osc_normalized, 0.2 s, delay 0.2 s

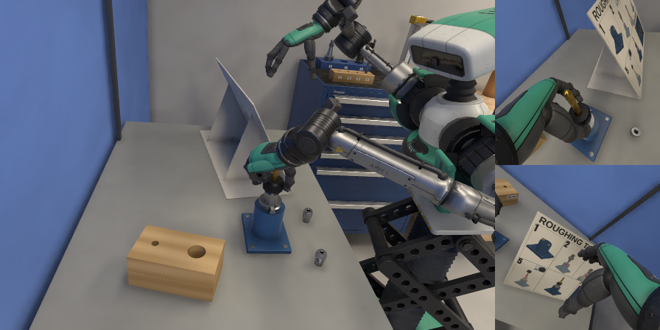R 494 -48 1151, 0 0 -100, 98 21 0, 96, tips 15 -12 123, 21 106 124, 4 106 125, -13 107 122, -28 104 102. L 513 255 997, -19 -31 -93, -89 46 3, 46, tips 16 -15 125, 25 -75 125, 6 -77 126, -10 -42 57, -22 -41 52. Base. Camera 552 892 1392, 3 -87 -50, -99 -9 11

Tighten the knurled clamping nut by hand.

[0.000, 0.000, 0.000, 0.000, 0.000, 0.000, -1.00, 0.000, 0.000, 0.000, 0.000, 0.000, 0.000, 0.000, 0.000, 0.000, 0.000, 0.000, 0.000, 0.000, 0.000, 0.000, 0.001, 0.003, 0.001, 0.015, -0.006, 0.566, 0.07, 0.000, 0.000, 0.000, 0.000, 0.000, 0.000, 0.000, 0.000, 0.000, 0.000, -0.003, 0.011, 0.000, -0.004, 0.007, 0.000, 0.000, 0.000]
